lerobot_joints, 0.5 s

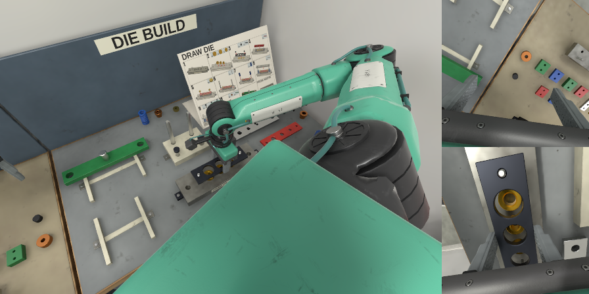R joints 45 75 -74 130 -117 76 -20, 378 -344 74, 1 1 -100, 97 -24 0, 54. L joints 79 34 -75 98 -98 100 -109, 600 140 253, 0 0 -100, -15 99 0, 110. Torso joints 752. Base. Head -47 53. Camera 107 -56 685, 41 -44 -80, -73 -69 0
{"right_j1.pos": 44.9, "right_j2.pos": 75.3, "right_j3.pos": -73.8, "right_j4.pos": 129.9, "right_j5.pos": -116.8, "right_j6.pos": 75.7, "right_j7.pos": -19.6, "right_grip.pos": 49, "left_j1.pos": 79.2, "left_j2.pos": 33.6, "left_j3.pos": -75.2, "left_j4.pos": 97.9, "left_j5.pos": -98.0, "left_j6.pos": 99.9, "left_j7.pos": -108.9, "left_grip.pos": 100, "t1.pos": 752.5, "forward.pos": 0.0, "left.pos": 0.0, "turn_left.pos": 0.0, "pan.pos": -46.7, "tilt.pos": 52.8}

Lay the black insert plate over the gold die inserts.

{"right_j1.pos": 44.0, "right_j2.pos": 74.6, "right_j3.pos": -74.3, "right_j4.pos": 129.1, "right_j5.pos": -118.1, "right_j6.pos": 74.8, "right_j7.pos": -19.5, "right_grip.pos": 40, "left_j1.pos": 79.2, "left_j2.pos": 33.7, "left_j3.pos": -75.2, "left_j4.pos": 97.9, "left_j5.pos": -98.0, "left_j6.pos": 99.8, "left_j7.pos": -108.8, "left_grip.pos": 100, "t1.pos": 752.7, "forward.pos": -0.1, "left.pos": 0.0, "turn_left.pos": 0.0, "pan.pos": -46.6, "tilt.pos": 52.7}
